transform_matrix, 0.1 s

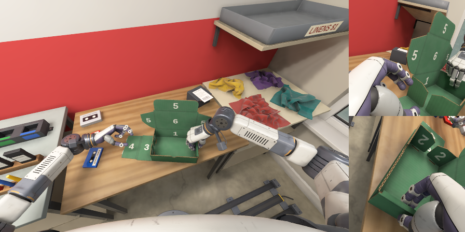R 422 -123 790, -2 -14 -99, 12 98 -14, 4, tips 15 37 124, 24 55 125, 6 56 124, -10 43 56, -22 41 51. L 460 198 829, -23 -87 -43, -83 41 -38, 37, tips 15 -22 124, 24 -73 125, 6 -74 125, -10 -40 66, -21 -39 60. Base. Camera 125 -4 1380, 65 -3 -76, -5 -100 0
right matrix: -0.993 0.115 -0.022 0.422 0.117 0.984 -0.137 -0.123 0.006 -0.139 -0.990 0.790; gripper: 0.004; thumb: 0.015 0.037 0.124; index: 0.024 0.055 0.125; middle: 0.006 0.056 0.124; ring: -0.010 0.043 0.056; little: -0.022 0.041 0.051
left matrix: -0.509 -0.829 -0.233 0.460 -0.263 0.408 -0.874 0.198 0.819 -0.384 -0.426 0.829; gripper: 0.037; thumb: 0.015 -0.022 0.124; index: 0.024 -0.073 0.125; middle: 0.006 -0.074 0.125; ring: -0.010 -0.040 0.066; little: -0.021 -0.039 0.060
base: 0.000 0.000 0.000

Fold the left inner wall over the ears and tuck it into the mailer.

right matrix: -0.993 0.115 -0.026 0.422 0.118 0.983 -0.142 -0.124 0.009 -0.144 -0.990 0.784; gripper: 0.000; thumb: 0.020 0.070 0.107; index: 0.021 0.041 0.119; middle: 0.005 0.043 0.118; ring: -0.011 0.043 0.056
left matrix: -0.636 -0.730 -0.251 0.462 -0.247 0.500 -0.830 0.213 0.732 -0.466 -0.498 0.834; gripper: 0.024; thumb: 0.015 -0.029 0.123; index: 0.023 -0.070 0.125; middle: 0.006 -0.070 0.124; little: -0.021 -0.039 0.059
